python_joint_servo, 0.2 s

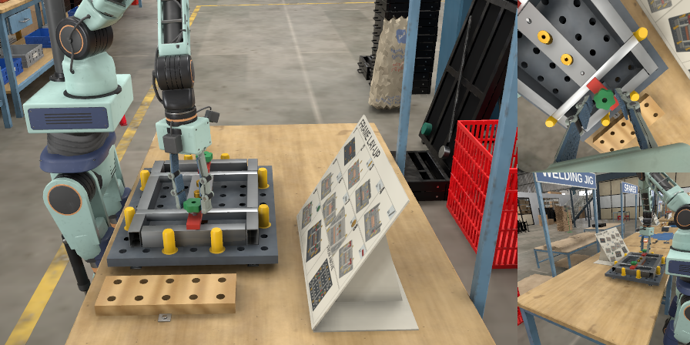R joints 24 43 -39 109 45 41 -151, 323 -381 946, 6 -2 -100, 88 -48 6, 52. Torso joints 451. Base. Camera 465 -1492 1523, 0 91 -42, 100 -1 -2
arm.servo_j([0.411, 0.757, -0.675, 1.908, 0.793, 0.709, -2.642])
arm.gripper.move(0.052)
torso.move(0.451)
base.move(0.000, 0.000, 0.000)

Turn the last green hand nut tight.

arm.servo_j([0.510, 0.720, -0.536, 1.881, 0.607, 0.678, -2.866])
